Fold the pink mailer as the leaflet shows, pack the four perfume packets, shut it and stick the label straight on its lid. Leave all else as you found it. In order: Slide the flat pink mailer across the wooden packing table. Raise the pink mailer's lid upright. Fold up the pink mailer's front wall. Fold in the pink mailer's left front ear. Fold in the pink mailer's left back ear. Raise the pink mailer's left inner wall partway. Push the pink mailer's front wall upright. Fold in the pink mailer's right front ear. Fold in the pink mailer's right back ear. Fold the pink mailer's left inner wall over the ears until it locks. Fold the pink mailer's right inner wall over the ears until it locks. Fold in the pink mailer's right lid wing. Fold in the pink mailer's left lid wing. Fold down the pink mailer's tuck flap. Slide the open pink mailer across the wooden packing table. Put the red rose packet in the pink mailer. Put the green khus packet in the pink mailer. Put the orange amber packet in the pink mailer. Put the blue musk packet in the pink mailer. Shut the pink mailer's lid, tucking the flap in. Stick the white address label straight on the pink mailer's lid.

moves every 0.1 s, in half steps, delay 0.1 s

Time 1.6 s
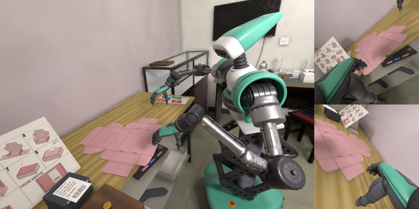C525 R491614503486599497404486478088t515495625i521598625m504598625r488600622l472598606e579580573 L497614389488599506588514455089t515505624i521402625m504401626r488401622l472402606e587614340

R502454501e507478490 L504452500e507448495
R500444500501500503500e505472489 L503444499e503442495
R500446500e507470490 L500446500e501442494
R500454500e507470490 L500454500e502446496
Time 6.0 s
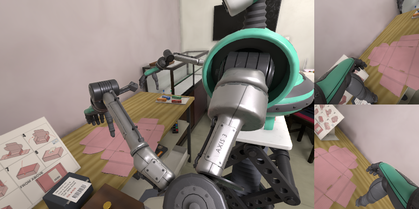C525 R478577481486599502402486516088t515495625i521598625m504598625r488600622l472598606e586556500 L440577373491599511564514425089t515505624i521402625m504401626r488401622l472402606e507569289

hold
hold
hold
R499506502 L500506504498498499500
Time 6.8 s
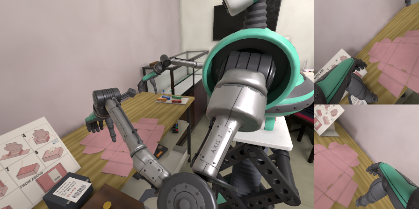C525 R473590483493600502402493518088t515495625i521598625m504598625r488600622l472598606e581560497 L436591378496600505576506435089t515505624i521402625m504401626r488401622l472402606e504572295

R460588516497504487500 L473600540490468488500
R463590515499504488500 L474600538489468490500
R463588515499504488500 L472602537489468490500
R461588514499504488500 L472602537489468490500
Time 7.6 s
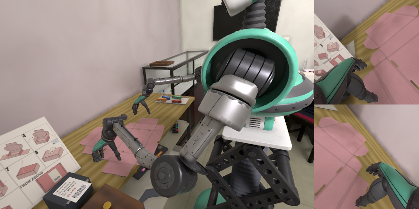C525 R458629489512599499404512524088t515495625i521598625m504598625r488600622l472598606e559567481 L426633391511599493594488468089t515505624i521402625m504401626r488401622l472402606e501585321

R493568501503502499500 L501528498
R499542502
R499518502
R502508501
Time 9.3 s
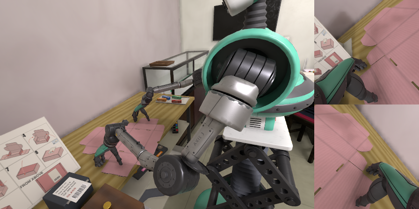C525 R457638489511599501404511525088t515495625i521598625m504598625r488600622l472598606e557569477 L427637390510599494594489469089t515505624i521402625m504401625r488401622l472402606e502586322

Rm500506500
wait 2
R507504499m499506500e504496509 L505502498
R517502497 L513502497m500500499
R534502499497502496500 L521502502499502497500
R549500500496506498500 L529500506499506497500m500501500
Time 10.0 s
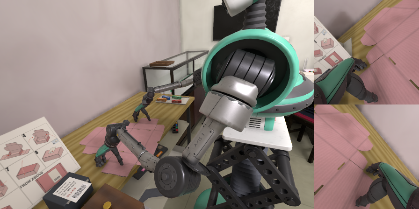C525 R460638488512599500404511525091t515495625i521598625m504605625r488600622l472598606e560570480 L429638390510599494594488468089t515505624i521402625m504401624r488401622l472402606e503587320

R563500503498510499500m500497501 L532500512500510500500
R570500504499512497500m500496501 L534500517500510500500
R576500505499512497500m500495501 L535500520500512500500
R579502504499512497500m500495501 L536500521501512498500
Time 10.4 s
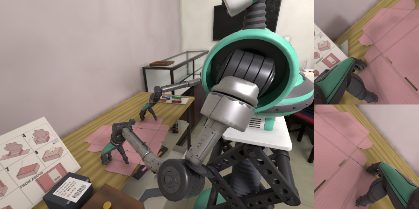C525 R474638489511599499406511532090t515495625i521599625m504602625r488600622l472598606e575572487 L436638394510599493591488461089t515505624i521401625m504401625r488401622l472402606e505588319

R580502505498512499500 L536500521501512498500
R581502503499514497500m500497500 L538500522500512500500m500501501
R579502504499514497500m500497500 L536500521500512500500
R571502502499512497500i500500501 L532500521500512500500
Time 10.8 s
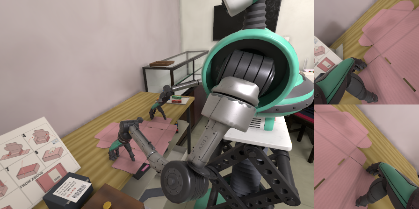C525 R490638490511599498409511541088t515495625i521599625m504599626r488600622l472598606e590572492 L444637398509599492588489453089t515505624i521401625m504401626r488401622l472402606e507589318

R560502501499508497500m500498500e548482516 L528500519499510497500
R548502502497508496500 L522500514499508497500
R529502501i500498500 L513502509m501500500
R512502499
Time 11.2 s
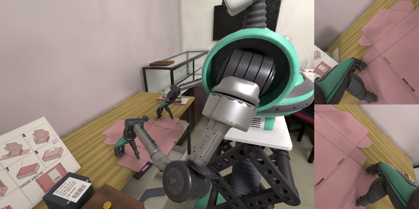C525 R500638490511599497412512546088t515495625i521599626m504598625r488600622l472598606e598569494 L448637401509599491585488448089t515505624i521401625m504402626r488401622l472402606e508589319

Rm500499500
Ri500501500
L501500498503500499500
R502502501500500500500 L506492488516504495500m500499499
L513486475531506491500
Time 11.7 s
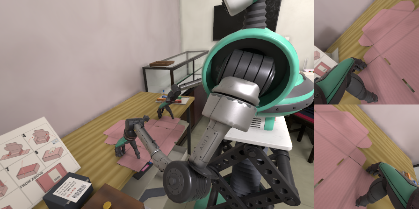C525 R500638490512599497412512546088t515495625i521599626m504598625r488600622l472598606e598569494 L449637401509599494585489448089t515505624i521401625m504402626r488401622l472402606e509589316

L515490467542508492500
L515502467545508491500
L510514476533506492500
L504522488518504496500m500500501
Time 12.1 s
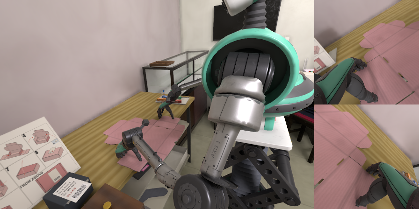C525 R500638490511599497412511546088t515495625i521599626m504598625r488600622l472598606e599569494 L452636396515596522581500441089t515505624i521401625m504401625r488401622l472402606e516586302

L501516498
hold
hold
Lm500501500
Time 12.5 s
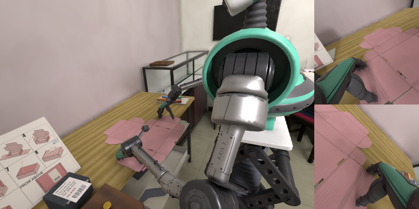C525 R500638490511599497412511546088t515495625i521599626m504598625r488600622l472598606e598569494 L452638395515595527580504441089t515505624i521401625m504401625r488401621l472402606e517586301

R498494499t500496500i500503500m500503501r500503500l500504498 Lr499500501
R492458489t500492498i500507498m500509500r500507500l500507496 L503512499
R484418478 L503514499499500497500r498500501
R473402468498498499500t500496499 L505514498503500504500
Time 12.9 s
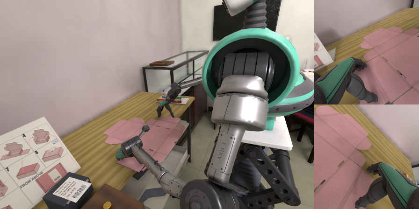C525 R499629488511599497412511546096t515489623i521605624m504606625r487606622l473602604e598567495 L452638395514595528580505441089t515505624i521401625m504401625r488401622l472402606e517586300

R465406464498496499500i500501500m500501500 L505512498506500510500
R451416459498494499500 L505512498506500510500t500499500
R440426454498494499500 L505512498504500509500r499499500
R435430451498492499500
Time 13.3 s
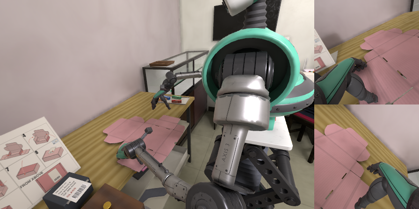C525 R490611479512599496410512543096t515488623i521606624m504607625r488606622l473602603e587566495 L452637395507595531580514441090t516506624i521401625m504401625r487401622l472402606e520586299

R434428448498492499500e421488487 Lt499498501
R436428449498492499500 Lr500499499
R436428449498492499500
R432428452498492499500 L505514498504500506500
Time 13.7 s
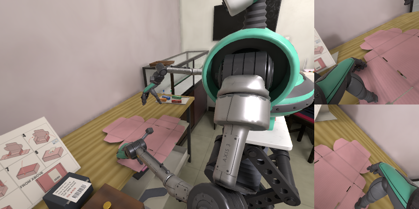C525 R476596468513599496408513537096t515488623i521606624m504607625r488606622l473602603e570563491 L452637395507595531580514441089t516506624i521401625m504401625r487401621l472402606e520586299

R433428455500494500500 L508510497507500513500
R434434466500494500500 L509508496512500520500t498498500
R433440481 L511506497517500529500r500501500
R435448496499498502500 L512504495520500535500t498498500
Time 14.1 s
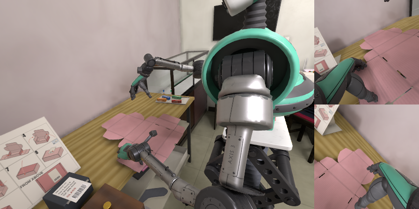C525 R462582461514599496407514533096t515488623i521606624m504607625r488606622l473602603e554556484 L453636395494592539577529443089t516506624i521401625m504401625r487400621l472402606e526587296

R436456507499500502500 L512506495518500534500
R426456521 L506508496513498522500r500501501
R417452530500502500500 L503510499507500513500
R417454531502504501500 L500510500504500509500t497498501
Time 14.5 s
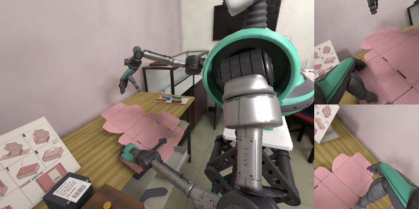C525 R447571464514599495407515533096t515488623i521606624m504607625r488606622l473602603e542546475 L455635394479586547570547446089t516505624i521401625m504401625r487400622l472402606e535588294

R425460529 L502510501506500510500t497497501
R441474524 L505508498512500520500
R457492518502502505500 L508506497517500529500t498498500i500501500
R466522514 L506506496518500531500t499493501i500504501m500502500
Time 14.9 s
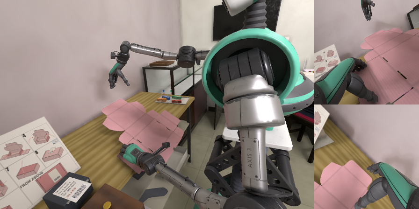C525 R434565469513599495407514535096t515488623i521606624m504607625r488606622l473602603e533533463 L456634393468579553564559450089t516506625i521402625m504401625r488401622l472402606e540588294

R469548511504502506500e493498483 L505506498518500531500t499487502i500507501m500504500
R479570501503500508500e505526507 L504506500515500528500t499485502
R497580489503500508500e519554530 L502506501511500522500t499488502i500502501m500501500
R523574469 L498506504507500513500t499491501i500498500m500499500
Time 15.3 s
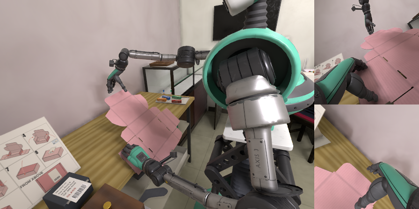C525 R431578468508600497407509535096t515488623i521606624m504607625r488606622l473602603e533538463 L457633392455566560551574457083t517504625i521408626m504405625r488400622l472402606e545589295

R540556457 Lt499494501i500497500
R529530470 Lt498496500i500497499m500498500
R508512488 Lt499497500
Lt499498500i500498499
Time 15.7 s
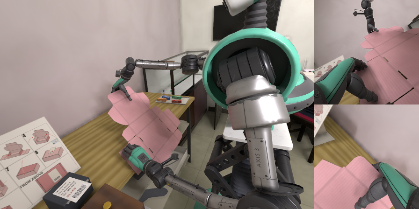C525 R436585462507600497407507536096t515488623i521606624m504607625r488606622l473602603e538547470 L458633392454565560550575457086t516505624i521405626m504403625r488401622l472402606e545589296

Lm500499500
R501496498499500497500 L492508507t499498501
R516464490496500494500 L491508509499500497500i500499500
R531434482497500489500 L489510508495500488500
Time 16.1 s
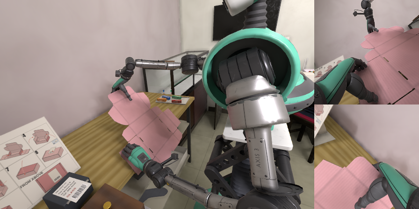C525 R438583461509599496407510535096t515488623i521606624m504607625r488606622l473602603e538546470 L457633392454566560551575457089t516506625i521403625m504402625r488402622l472402606e545590296

R534434482497500487500 L487512509489500478500t499497500
R532452481497500489500 L483514511485500472500t499493501i500502501m500501500
R538464479497500489500 L483514511482502469500t499489501i500504501m500502500
R548468473495500488500 L483516511481502468500t500491501
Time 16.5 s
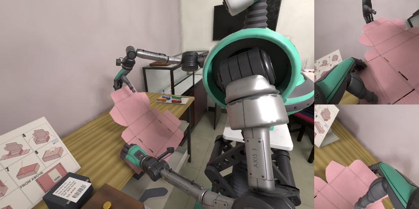C525 R447571456517598494408518535096t515488623i521606624m504607625r488606622l473602603e539542473 L456634393468579553563559450087t515505625i521404626m504403625r489400622l472402606e540588295

R558474465496498491500 L483518511482500466500t500493501i500501500m500501500
R570484460496498494500e527512532 L484520510482500466500t500495501i500499500
R578496457496500494500 L487522509480500465500t500496501i500498500m499500500
R582508454497500492500 L487524507480500465500m500499500
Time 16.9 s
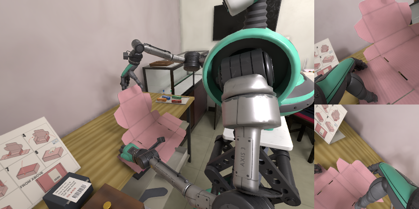C525 R462567448521597492409523535096t515488623i521607624m504607625r488606622l473602603e545545479 L454636395489590542575535443086t515505624i521405626m504403625r489400622l472402606e529587295

R583520452497500492500i500498501 L490524506482500466500t500497500i500498499
R582530450497500489500e529520522 L491526504481498468500t500498500
R581540452494500486500e530498529 L493528505481498468500
R580544453493500483500e528480532 L495528504483500471500
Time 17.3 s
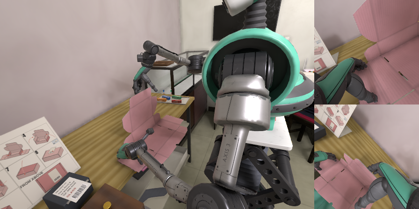C525 R481572438527596490411529534096t515488623i521606624m504607625r488606622l473602603e551549485 L452638395511595529580509441088t515506624i521403625m504402625r489400622l472402606e517585299

R583546452493500483500e523486525 L500524500489500481500
R581544452491500482500e520494519 Lt500501500i500499500m499498500
R577552454492500480500e518502514 L505524498495500493500t500501500
R571560458495500484500e517516506 Lr497501501
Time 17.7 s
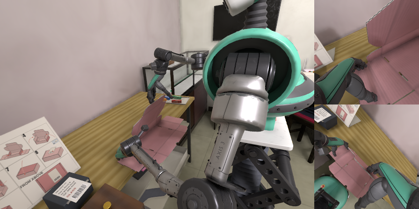C525 R500582427538591485415541533096t515488623i521606624m504607625r488606622l473602603e556547489 L452638395516595526581503441088t515505624i521402625m505402625r490400621l472402606e515585301

R561574464e521534504 L503522499496500491500
R549578471e523540503 Lm498499501r496502501
R526552484
R505520496
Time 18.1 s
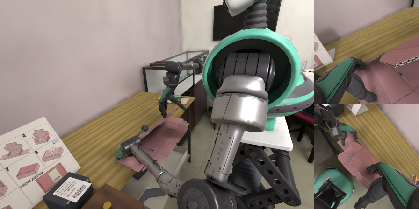C525 R511596421541590484416544532096t515488623i521605624m504607625r488606622l473602603e560554490 L452638396516595527581504441088t515505624i521402625m504402625r489400621l472402606e515585301

R496504500i499500500 Lr496502502
hold
Lm499498501
L504524497r496502501
hold
Ri501500500 Lm499497500r495502501
R495502502
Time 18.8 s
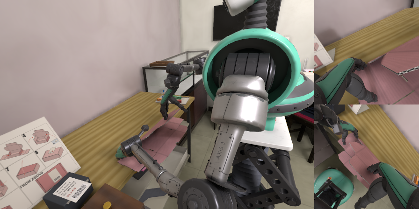C525 R511596421541590484416544532096t515488623i521605624m504607625r488606622l473602603e560554490 L452638396515595527580504441088t515505624i521402625m504402626r488401622l472402606e515585301

R493502501i501501500
R493502501
hold
hold
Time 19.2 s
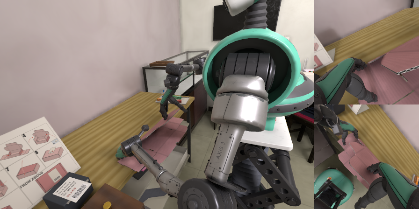C525 R510596421541590484416544532096t515488623i521606624m504607625r488606622l473602603e560554490 L452638396515595527580504441088t515505624i521402625m503402626r488401622l472402606e515585301

R467462517500500500500t500501500i500496501m500498500r500499500l499498501
R438426533501500503500t500506501i500492501m500493500r500494500l500495503 Lm500497500
R419418544503498508500t500509501i500492501m500490500r500490500
R413432547503498511500t500508501i500494500m500495500r500496500 Lr495503501
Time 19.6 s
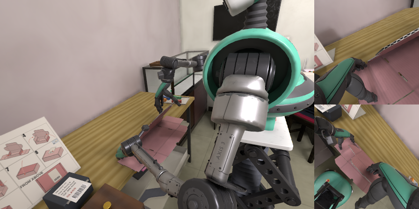C525 R500584427539591485415541532091t515494624i521598625m504600625r488600622l473597606e556548489 L452638396515595527580504441089t515505624i521402625m503400626r488401621l472402606e515585301

R406446553506500514500t500503500i500499500m500501500r500496500 Lm500499499
R400460555507500517500t500508501i500495501m500498500r500498500e480468492 Lm501500499
R397472557507500517500t500501500i500499500e480470490 Lm501501500
R398476558505500516500t500499500e478474486 Lm500502500
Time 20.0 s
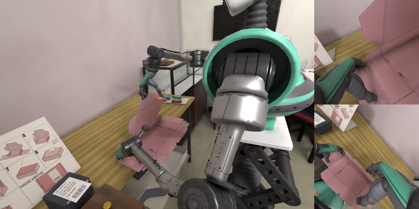C525 R479575438529595489411531533080t515501625i521594626m504597625r488597622l473597606e551541487 L452638396515595527580504441090t515505624i521402625m504399625r488401621l472402606e515585301

R413458552504498513500
R438442538505492512500 Lm500501500
R487466516505478516500
R533508497506462519500
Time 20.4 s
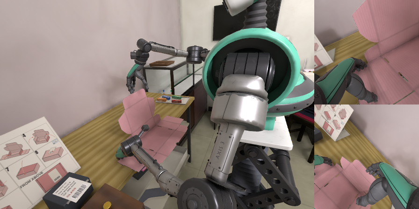C525 R467566446520598494406521527083t515498624i521596625m504596625r488597622l473597606e550536486 L452638396515595527580504441089t515505624i521402625m504401625r488401621l472402606e515585301

R559534490507456522500 Lr495502502
R565540488507456522500
R565542486505454521500
R561544486504454518500
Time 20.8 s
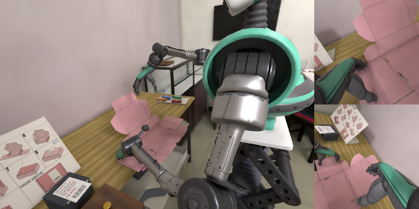C525 R480573444504600503400504495083t515498624i521596625m504596625r488596622l473597606e566544497 L452638396515595527580504441089t515505624i521402625m504401625r488401622l472402606e515585301

R550552490503454515500e579518529
R536564496503452511500
R513578505503452504500
R493590510501452498500
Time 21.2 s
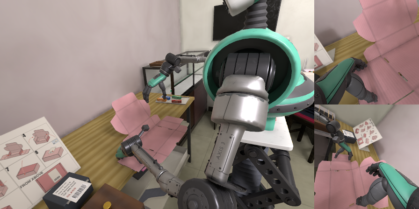C525 R489586443494600505408496460083t515498624i521596625m504596625r488596622l473597606e580548501 L452638396515595527580504441089t515505624i521402625m504401625r488400622l472402606e515585301

R482596513500450496500 Lr495503501
R480598512501450494500
R481600515501458494500 Lr495503501
R481602515500466496500
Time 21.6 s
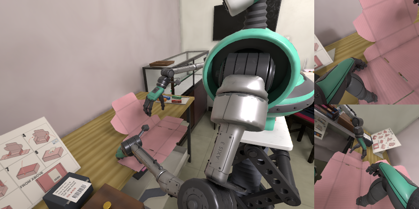C525 R486607446496600503427500431083t515498624i521596625m504596625r488596622l473597606e578554498 L452638396515595527580504441089t515505624i521402625m504401625r488401621l472402606e515585301

R480602517497478496500
R480602517497488496500
R483598516499492497500e480532474
R485592512499494497500e480530474
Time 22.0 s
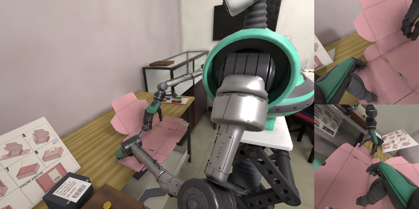C525 R483628449499600501436500423083t515498624i521596625m504596625r488596622l473597606e573562493 L452638396515595527580504441089t515505624i521402625m504401625r488401621l472402606e515585301

R490582506e485528477
R497572501500498500500
R497540501 Lr495503502
hold
